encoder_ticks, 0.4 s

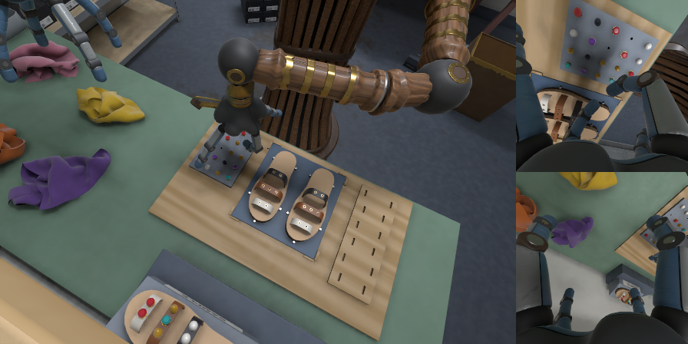R joints 93 92 -68 109 95 -95 -43, 555 -608 350, 28 1 -96, 47 87 14, 195, tips 0 -110 179, 109 0 179, 0 109 179, -109 0 179. L joints -3 81 -84 88 81 -96 136, 561 -235 122, -1 1 -100, -69 -72 0, 25, tips 0 24 163, 146 0 157, 0 -21 163, -142 0 161. Torso joints 265. Camera 945 -174 743, -42 0 -91, -13 99 6
3108,3097,1280,3293,3130,971,1557,195,0,-110,179,109,0,179,0,109,179,-109,0,179,2014,2964,1094,3048,2968,953,3597,25,0,24,163,146,0,157,0,-21,163,-142,0,161,265

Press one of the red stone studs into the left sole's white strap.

3108,3097,1280,3293,3130,971,1557,195,0,-110,179,109,0,179,0,109,179,-109,0,179,1971,2958,1098,3054,2958,956,3601,22,0,23,162,143,0,160,0,-19,162,-144,0,160,265
